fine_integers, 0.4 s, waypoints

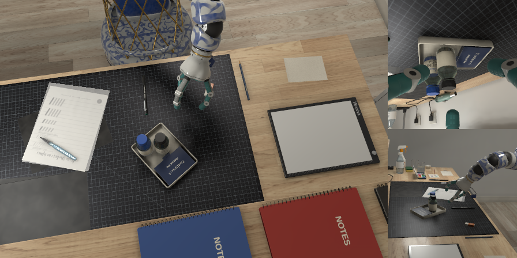R 863 115 891, 51 -37 -78, 86 32 41, 75, tips 0 -38 147, 46 26 147, -39 23 146. Camera 1312 61 1819, -35 6 -93, 16 99 1
86289,11515,89147,15184,19365,295,7468,0,-3788,14665,4572,2643,14690,-3904,2305,14615

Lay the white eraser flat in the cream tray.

73967,20927,81778,15343,20766,1155,7490,0,-3784,14669,4586,2640,14682,-3926,2313,14617
